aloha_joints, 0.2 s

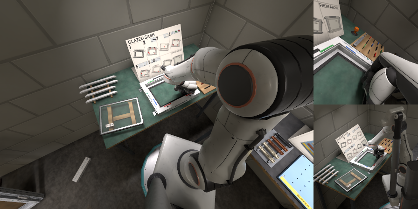R joints -34 13 127 -70 52 105, 519 156 25, 1 0 -100, 75 -67 0, 0, tips 30 63 114, 24 68 177, 9 62 106, -14 57 94, -31 55 85. Torso joints 470. Base. Camera 3 178 698, 46 15 -87, 32 -95 0
[-0.586, 0.230, 2.216, -1.223, 0.903, 1.839, 0.00, 0.030, 0.063, 0.114, 0.024, 0.068, 0.177, 0.009, 0.062, 0.106, -0.014, 0.057, 0.094, -0.031, 0.055, 0.085, 0.470, 0.000, 0.000, 0.000]

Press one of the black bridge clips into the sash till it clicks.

[-0.595, 0.240, 2.207, -1.218, 0.906, 1.843, 0.00, 0.030, 0.062, 0.114, 0.024, 0.069, 0.177, 0.009, 0.062, 0.105, -0.014, 0.057, 0.094, -0.031, 0.055, 0.085, 0.470, 0.000, 0.000, 0.000]
